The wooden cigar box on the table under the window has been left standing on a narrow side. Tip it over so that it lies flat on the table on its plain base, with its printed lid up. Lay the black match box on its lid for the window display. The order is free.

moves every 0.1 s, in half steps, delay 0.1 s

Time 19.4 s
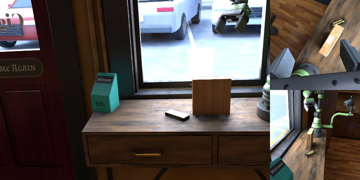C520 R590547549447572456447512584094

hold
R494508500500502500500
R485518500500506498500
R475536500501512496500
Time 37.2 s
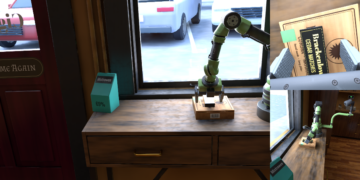C520 R574624559506588546599500487094

R496416483501498504500
R494402474502496509500
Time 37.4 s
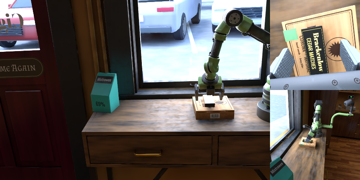C520 R574620558506589546599500487094

R494398468503494511500
R493408469503494511500
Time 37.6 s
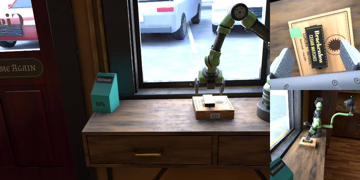C520 R574612556504588546599502488094

R496426474501496511500
R496450483500496508500
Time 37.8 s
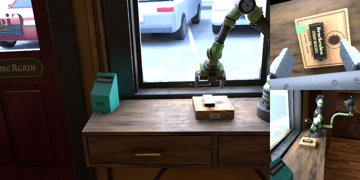C520 R573604553500588547599506490094

R499474489
hold
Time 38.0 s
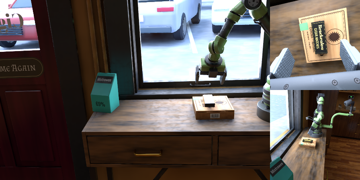C520 R573599552497588548599508491094

hold
hold
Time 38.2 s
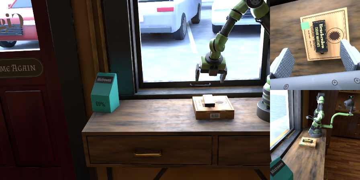C520 R572598551496588547599509492094

hold
hold
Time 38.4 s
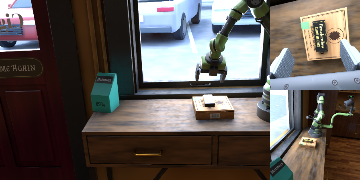C520 R573598551496588547599509492094

hold
hold
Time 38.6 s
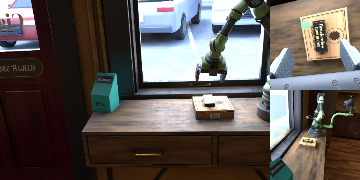C520 R573598551496588547599509492094

hold
hold
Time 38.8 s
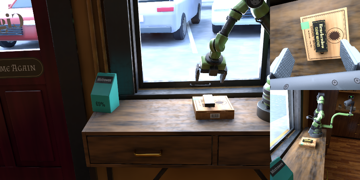C520 R573598551496588547599509492094

hold
hold
